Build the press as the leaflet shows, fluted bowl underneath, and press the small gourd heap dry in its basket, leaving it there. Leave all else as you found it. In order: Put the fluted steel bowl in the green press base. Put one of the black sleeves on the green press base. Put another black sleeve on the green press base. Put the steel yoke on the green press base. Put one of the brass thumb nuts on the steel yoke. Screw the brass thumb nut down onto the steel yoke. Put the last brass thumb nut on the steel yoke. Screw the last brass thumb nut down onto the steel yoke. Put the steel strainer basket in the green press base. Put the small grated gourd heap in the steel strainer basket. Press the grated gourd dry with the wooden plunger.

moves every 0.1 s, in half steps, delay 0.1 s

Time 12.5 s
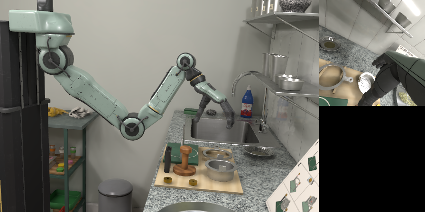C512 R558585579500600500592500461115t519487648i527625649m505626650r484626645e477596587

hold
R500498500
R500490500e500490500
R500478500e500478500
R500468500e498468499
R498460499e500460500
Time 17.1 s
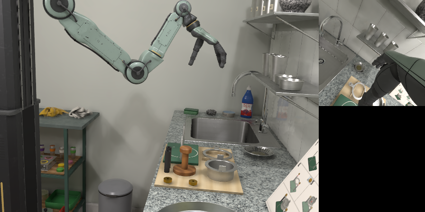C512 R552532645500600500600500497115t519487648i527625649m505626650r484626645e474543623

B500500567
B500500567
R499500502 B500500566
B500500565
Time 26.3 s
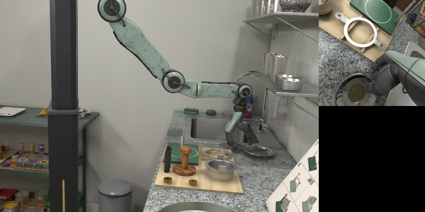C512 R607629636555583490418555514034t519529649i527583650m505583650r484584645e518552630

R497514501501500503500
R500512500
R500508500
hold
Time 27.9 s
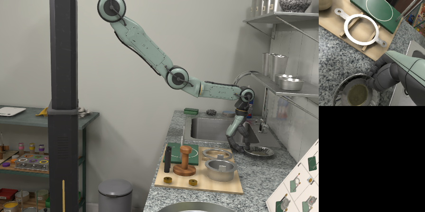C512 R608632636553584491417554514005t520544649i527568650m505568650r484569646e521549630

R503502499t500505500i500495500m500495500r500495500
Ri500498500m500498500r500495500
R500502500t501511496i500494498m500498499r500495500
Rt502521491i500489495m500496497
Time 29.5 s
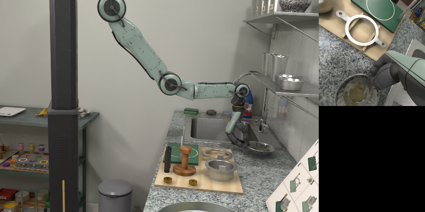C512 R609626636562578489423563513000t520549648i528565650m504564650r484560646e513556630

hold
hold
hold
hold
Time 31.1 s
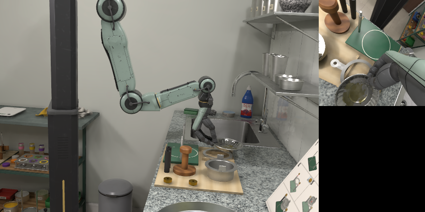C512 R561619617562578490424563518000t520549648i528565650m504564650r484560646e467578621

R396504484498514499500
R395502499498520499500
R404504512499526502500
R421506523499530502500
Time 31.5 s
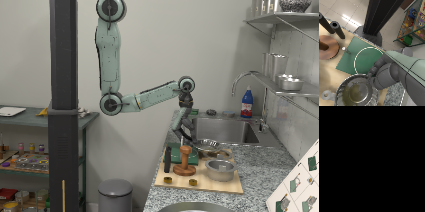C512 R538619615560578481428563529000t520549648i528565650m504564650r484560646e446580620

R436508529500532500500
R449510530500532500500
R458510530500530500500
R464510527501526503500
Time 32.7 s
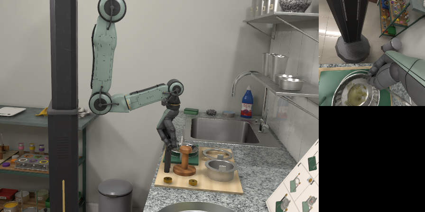C512 R521626624540584464437554556000t520549648i528565650m504564650r483558645e438580619

hold
Rr501498499
Rt503524490i498486494m501494497r500500499
R499498502t501508496i499497497m501503499r500503499
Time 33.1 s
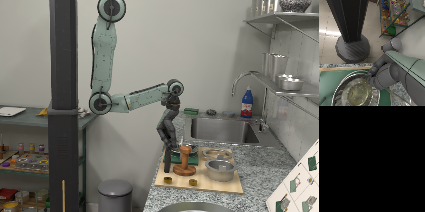C512 R521626624540584464437554556000t520549648i527565650m504565650r484559645e438580619

R497496501t500489500i500511500m500508500r499517501
R497496501t500483501i500511501m500514501r499520501
R499496502t499480501i500514500m500513500r500516501
R498496504t499489501i500508500r501509500
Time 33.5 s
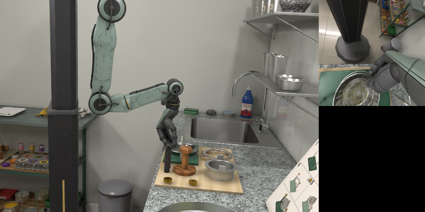C512 R521625624541584464437554556022t520535649i527576650m505576650r483577645e438580619

R496498503t500497500i500506500m501507500
R497498501i500504500m501505501r500502500
R497498501m500505501
R499496502m500503501
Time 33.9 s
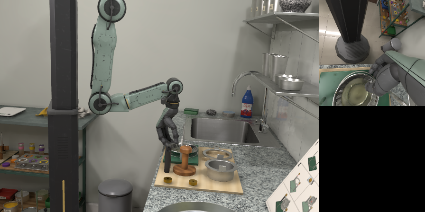C512 R520624625541584464437554556032t520531649i527582650m506582649r484581645e437580619

R498496504i500499500
Rm500499500
R497492501498500499500i500498500m500498500
R497480501495500493500m500497500
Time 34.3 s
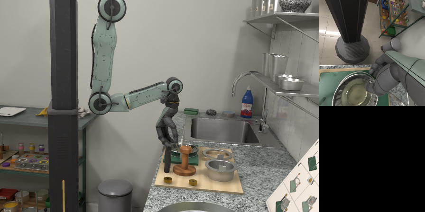C512 R520623625541584463437555556031t520532649i527581650m506583650r484581645e437580619

R500470500490500488500
R501464498487500487500
R501464498487500487500
R504470497488500487500
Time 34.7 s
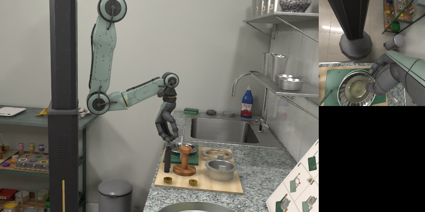C512 R520615625548576456443565550030t520532649i527581650m506581650r484581645e435579617

R504480497494500490500
R503490499
R500498500498500499500
R500500500
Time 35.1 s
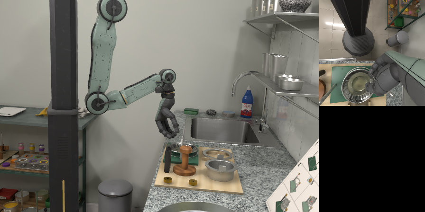C512 R521613624552572454446569548030t520532649i527581650m506581650r484581645e434579616

hold
hold
hold
hold
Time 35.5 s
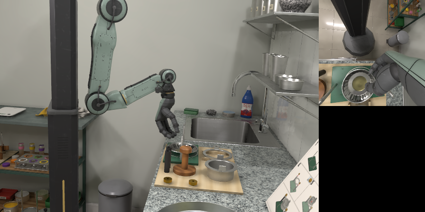C512 R521613624552572454446569548030t520532649i527581650m506581650r484581645e434579616

hold
B495500495
B487500487
B476500476
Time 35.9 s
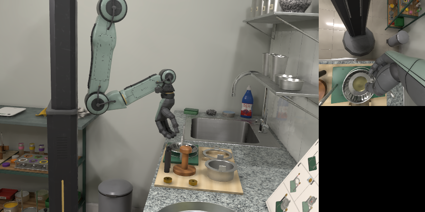C512 R519613623551572453447569549030t520532649i527581650m506581650r484581645e432579615

B467501467
R493498496 B459502458
B452502452
B447503448
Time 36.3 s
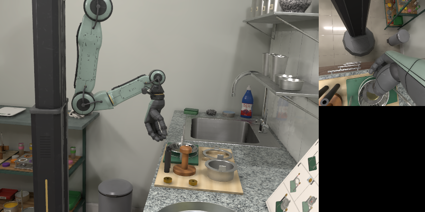C512 R501613608545572447453569555030t520532649i527581650m506581650r484581645e414579612

B443503444
B442503444
R497498501 B442503444
B444503444
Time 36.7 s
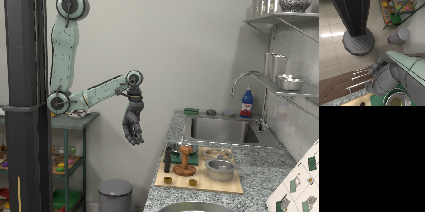C512 R473613592535572440464569562030t520532649i527581650m506581650r484581645e389579611

B448503449
B454502455
B461502463
B469501470
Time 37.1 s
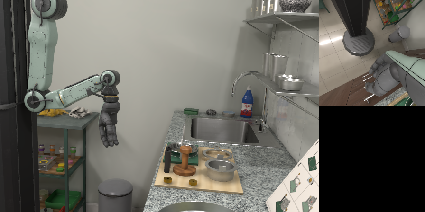C512 R448612582526572436473569567030t520532649i527581650m506581650r484581645e368579614

B479501480
B489501489
R506502501 B499501494
B508501490
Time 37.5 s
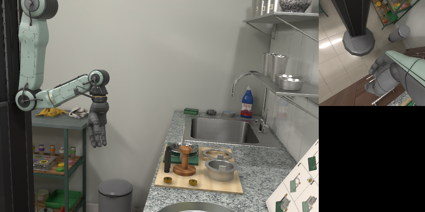C512 R441612580523572435476569568030t520532649i527581650m506581650r484581645e362579615

B516500480
B524500468
B531499459
R502500496 B538499450
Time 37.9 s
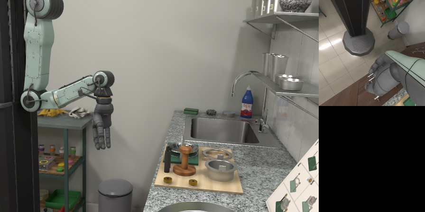C512 R448612571518572433481569569030t520532649i527581650m506581650r484581645e371579611

B543498445
B547498440
R501502498 B549497436
B551497434
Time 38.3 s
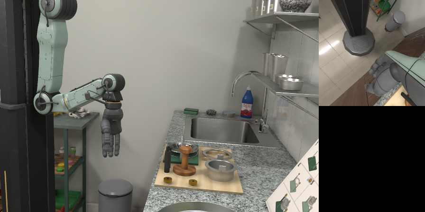C512 R458613549506572431493569572030t520532649i527581650m506581650r484581645e389579602

B552497435
B551497437
B548497439
B544497444
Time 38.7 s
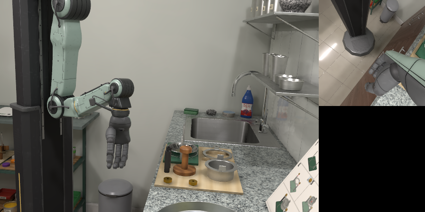C512 R464613523493572431507569572030t520532649i527581650m506581650r484581645e407579589

B539497452
B532498461
B525498470
B518499479
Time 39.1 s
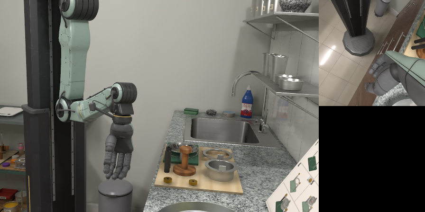C512 R465613505484572433517569570030t520532649i527581650m506581650r484581645e416579578

B511499489
R500498504
hold
hold
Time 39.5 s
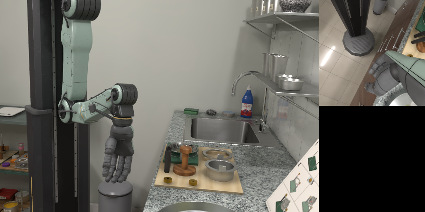C512 R465613502482572433518569570030t520532649i527581650m506581650r484581645e418579576

hold
hold
hold
hold
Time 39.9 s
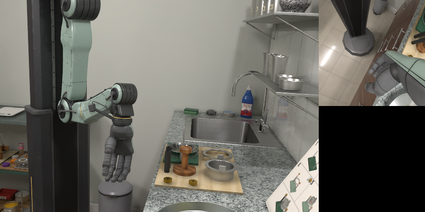C512 R465613502482572433518569570030t520532649i527581650m506581650r484581645e418579576

hold
hold
Rt500496501i501505502m500502500r500499500
Rt499484503i501518504m500513502r501489494
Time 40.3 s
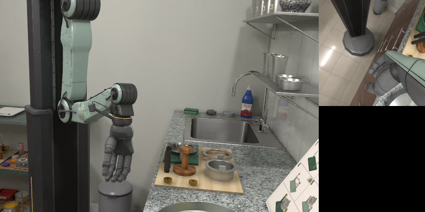C512 R465613502482572433518569570031t520531649i527582650m506581650r484581645e418579576

Rt500470502i503534502m501526503r502470472
Rt501466499i503535498m502531502r502469452
Rt501471496m502530498r502481447
Ri501512497m502521497r501495466
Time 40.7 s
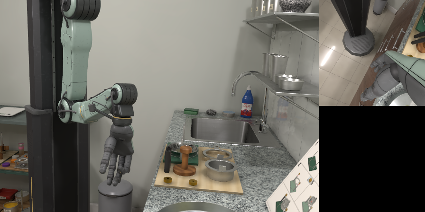C512 R465613502482572433518569570102t520495650i530620651m507614652r486548598e418579576

Rr500501484
Rr500500494
Rr500501496
hold
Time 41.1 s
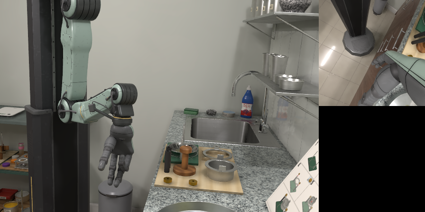C512 R465613502482572433518569570115t520488648i531625649m508625650r486548581e418579576

hold
R520496514502506492500t500507501i500495501m500497500
R541494530503510486500t500510501i500491501m500494500
R549492536505512482500t500512501i500489501m500491500
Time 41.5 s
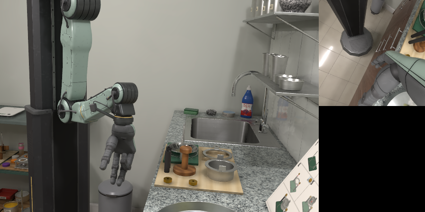C512 R469612506484574434524568570109t520494649i531620650m508623650r486549580e418579575

R550492539507514481500t499511500i500490500m500490500
R551490541507514481500t499511500i500490500m500489500
R548490542509512482500t500511500i500490500m500489500
R547490544509512482500t500511500i500490500m500489500
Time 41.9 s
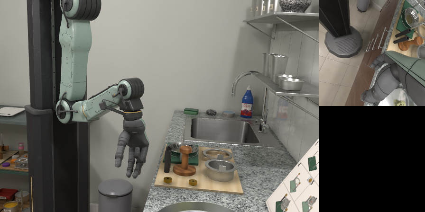C512 R480610515487579440540560569081t519507649i531607650m508609650r486549580e417579574

R545490545511512483500t500511500i500490500m500489500
R537490541512510486500t500510500i500490500m500489500
R530490538511510487500t500509500i500489500m500489500
R531488540511510487500t500508500i500489500m500489500
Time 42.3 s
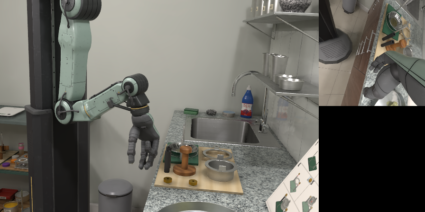C512 R489608524491584447552550569056t519520649i531594650m508596650r486549580e417579572

R534488548513512487500t500508500i500494500m500489500
R535486551515512488500t500502500i500494500m500494500
R532486552515510488500t500503500m500495500
R526488547514510489500t500501499i500497499m500498499
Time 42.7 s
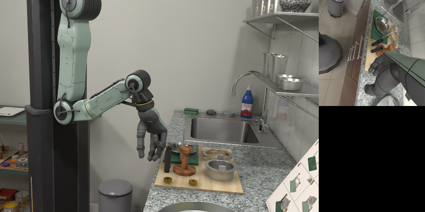C512 R497605536494590456562538569040t519526649i531585650m508586650r486549580e416579571

R522490540513508491500t501509498i500495498m500495498r500500498
R522490545515508492500t500502500i500499500m500499500r500499500
R523490552517510493500t500503500i500498500m500498500r500500499
R525490553519510494500t500506499i500497500m500497500r500500497
